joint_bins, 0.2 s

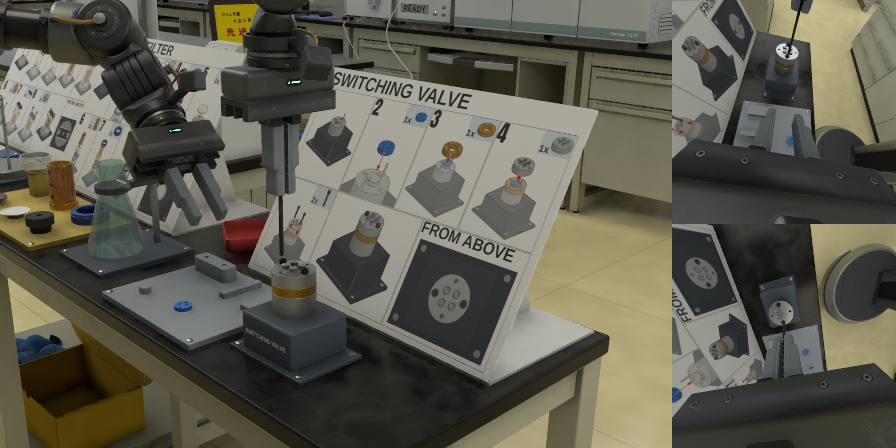R joints 94 -3 -112 63 -72 14 59, 592 -33 191, 0 0 -100, -99 -15 0, 3. L joints 53 33 -62 78 -56 10 -144, 570 113 124, 7 -78 -62, -100 -9 0, 24. Torso joints 835. Base. Camera 194 -764 423, 51 80 -32, 84 -54 0

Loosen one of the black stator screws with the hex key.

127 128 127 128 129 127 213 0 127 128 128 127 129 128 127 56 130 128 128 128
